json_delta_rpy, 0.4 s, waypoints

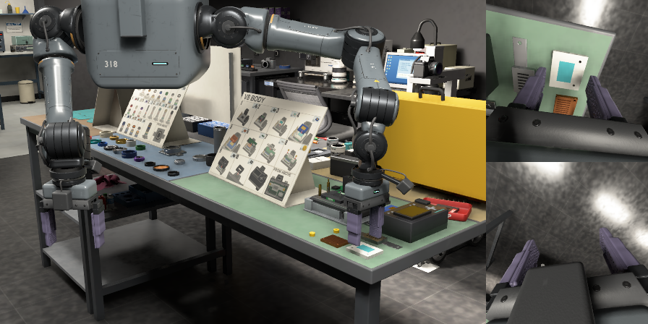R 511 -11 957, 0 0 -100, 0 -100 0, 94. L 335 583 920, 0 -1 -100, 72 -69 0, 61. Base. Camera 1501 492 1393, -96 -15 -26, -15 99 -2

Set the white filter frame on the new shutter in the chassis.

{"right": {"position": {"x": 0.0, "y": 0.3, "z": -0.1}}, "left": {"position": {"x": 1.4, "y": 1.0, "z": -21.7}, "rotation": {"roll": 0.3, "pitch": -0.1, "yaw": -0.1}}, "base": {"forward": -0.1, "left": 0.0, "turn_left": 0.0}}
